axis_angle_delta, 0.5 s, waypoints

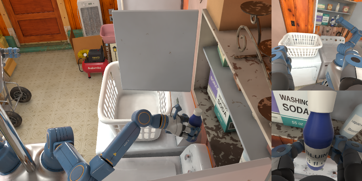R -63 -772 490, 2 -94 -35, -98 -7 16, 43, tips 0 -32 115, 15 34 117, -15 33 117. L 404 102 583, -19 -97 -17, -97 16 18, 115, tips 0 72 116, 15 -71 117, -15 -71 117. Camera -751 -571 1332, 74 2 -67, -4 -100 -7

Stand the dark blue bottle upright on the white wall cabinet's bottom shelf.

right position: -5.0 -9.9 -0.2; rotation: -0.73 -0.66 -0.18 12.4; gripper: 2.9; thumb: 0.0 1.7 -0.7; index: 0.0 -1.5 -0.5; middle: 0.0 -1.6 -0.6
left position: 0.0 0.0 0.0
